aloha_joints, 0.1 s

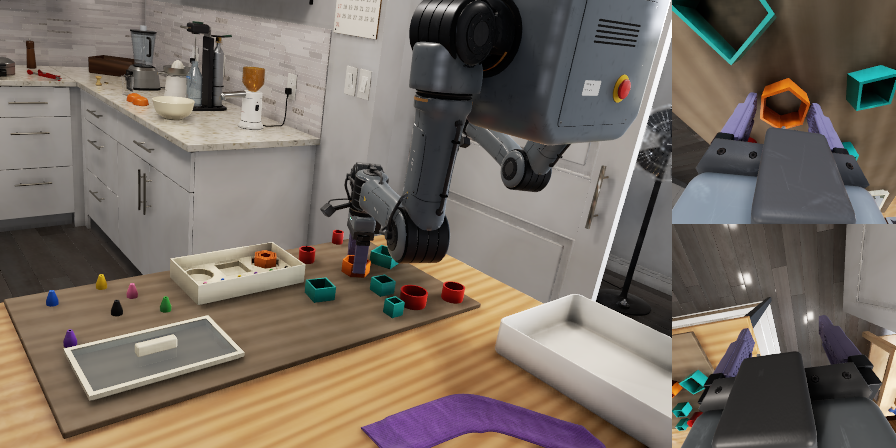R joints 22 3 20 89 -22 -99 1, 567 -378 184, 20 -5 -98, 0 -100 5, 94. L joints -3 0 -24 97 -11 -95 -85, 374 73 41, -1 0 -100, -86 51 1, 73. Torso joints 622. Base. Camera -602 975 608, 72 -61 -34, -61 -78 11
[-0.049, 0.005, -0.424, 1.692, -0.188, -1.652, -1.489, 0.78, 0.384, 0.049, 0.346, 1.547, -0.381, -1.730, 0.022, 1.00, 0.622, 0.000, 0.000, 0.000]

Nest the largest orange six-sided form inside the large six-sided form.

[-0.049, 0.004, -0.424, 1.692, -0.188, -1.653, -1.489, 0.59, 0.384, 0.049, 0.346, 1.547, -0.381, -1.730, 0.022, 1.00, 0.622, 0.000, 0.000, 0.000]
